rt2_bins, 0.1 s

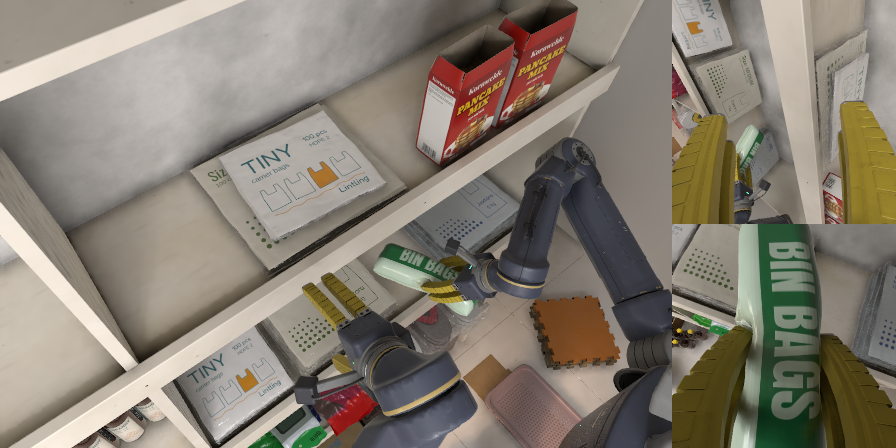R 501 -139 296, 62 0 -79, 0 -100 0, 51. L 533 211 651, 71 -28 -65, 60 -24 76, 94. Camera 343 465 1352, 34 -46 -82, -80 -60 1

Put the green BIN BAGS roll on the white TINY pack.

0 119 138 141 128 127 130 143 131 145 124 128 129 123 18
